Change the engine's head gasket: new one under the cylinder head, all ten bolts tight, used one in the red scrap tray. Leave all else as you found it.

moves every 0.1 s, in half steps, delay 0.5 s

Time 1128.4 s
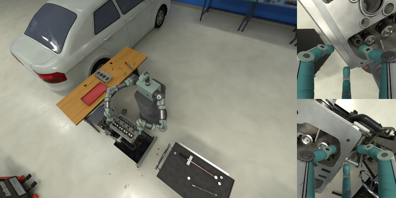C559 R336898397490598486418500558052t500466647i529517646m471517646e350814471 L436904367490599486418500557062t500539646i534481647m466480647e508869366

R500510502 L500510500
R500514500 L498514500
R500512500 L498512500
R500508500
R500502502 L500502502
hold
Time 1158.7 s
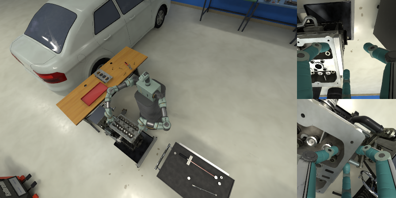C559 R338897396490598486418500558043t500471647i526515647m474515647e351814470 L443890366490598486599511506082t500549646i543476646m458475647e517832360

L500498502514372519500
L502502500520402518500
L504506498526436519500
L506510495530462519500
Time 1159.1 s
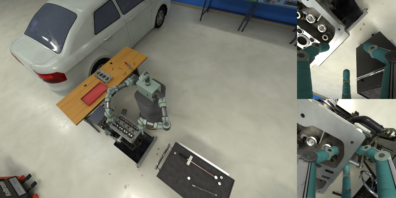C559 R338898396490598486418500558043t500471647i526515647m474515647e351814470 L443890366490599486562517576082t500549646i543476646m458475647e517828360

L506512495532470521500
L504514496532474521500
L504512496530474521500
L504512496530474519500
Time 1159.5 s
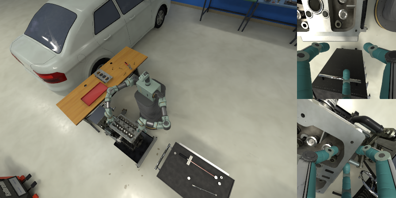C559 R338898396490598486418500558043t500471647i526515647m474515647e351814470 L442890366490599487501513599082t500549646i543476646m458475647e517825360

L506512495530474519500
L506514495530474519500
L506514495530474521500
L504512496530474521500
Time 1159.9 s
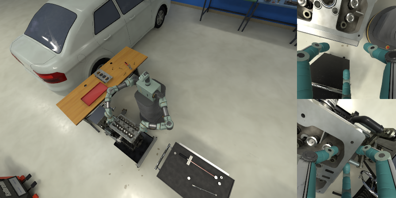C559 R338897396490598486418500558043t500471647i526515647m474515647e351814470 L443892365479598502479493598082t500549646i543476646m458475647e525830361

L504512496530474521500
L504512496530474519500
L504514496530472519500
L504514498530472519500
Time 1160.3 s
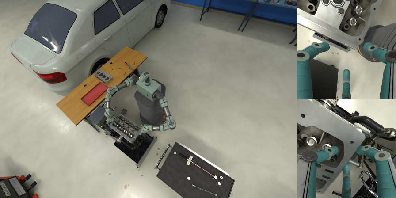C559 R338898396490598486418500558043t500471647i526515647m474515647e351814470 L443895364467593516466473590082t500549646i543476646m458475647e533834363

L506514497530472521500
L506514497530474521500
L504512498528476519500
L502508500521482512500
